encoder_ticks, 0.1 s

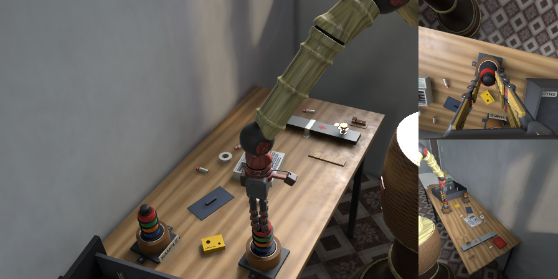R joints -25 27 22 92 0 39 34, 566 255 182, -1 0 -100, 16 99 0, 38. Torso joints 296. Base. Camera 489 1043 1082, 19 -77 -61, -98 -15 -11
1760,2355,2304,3094,2052,2489,2438,38,296,0,0,2048

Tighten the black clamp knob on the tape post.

1760,2351,2308,3094,2054,2486,2117,38,296,0,0,2048
